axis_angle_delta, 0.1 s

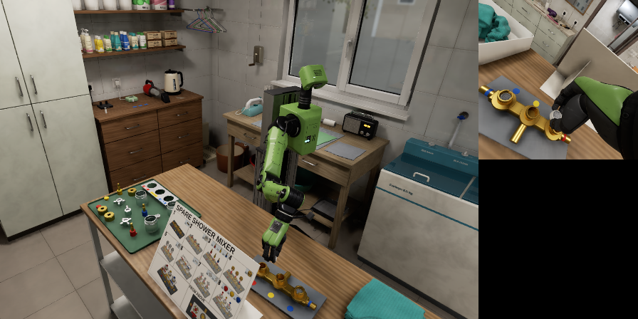R 567 -588 949, 0 0 -100, 28 -96 0, 17, tips 15 29 124, 24 60 125, 6 62 125, -10 43 56. Base. Camera 1167 -1169 1775, -73 50 -47, 55 83 3

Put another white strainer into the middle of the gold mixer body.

position: 0.9 0.1 0.0; rotation: 0.01 0.00 1.00 2.5; gripper: 0.2; thumb: 0.1 0.8 -0.2; index: -0.1 -0.5 -0.2; middle: 0.0 -0.4 -0.1; ring: 0.0 0.0 -0.1
base: 0.0 0.0 0.0
